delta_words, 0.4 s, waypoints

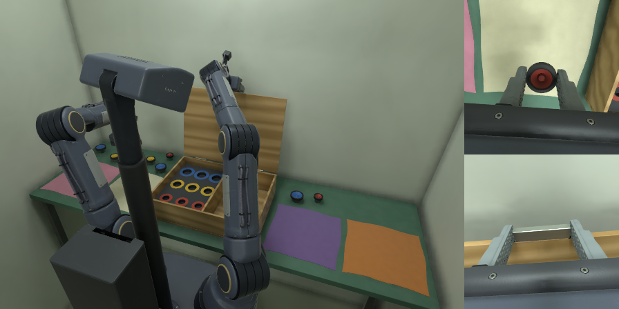R 3 421 1141, 29 51 81, 94 0 -33, 70. L -408 679 1026, 3 100 9, 94 0 -33, 37. Base. Camera 846, 0 54 84, 100 0 0

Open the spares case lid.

R right 6 away 14 tipaway 1 close 6 L near 1 tipaway 0 close 6 B500500500
